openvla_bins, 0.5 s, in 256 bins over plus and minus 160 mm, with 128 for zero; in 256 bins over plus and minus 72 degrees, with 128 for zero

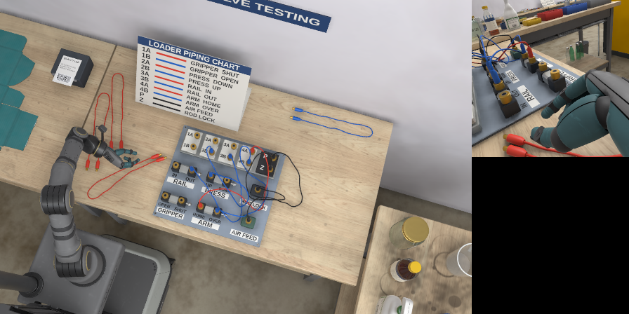R -365 0 1954, 76 -12 64, 37 89 -26, 6, tips 13 26 104, 13 53 106, 5 36 62. Base. Camera 1957, 2 -29 -96

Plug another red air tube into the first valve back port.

128 134 148 128 127 128 19 128 128 128 128 128 128 128 128 128 128 128 128
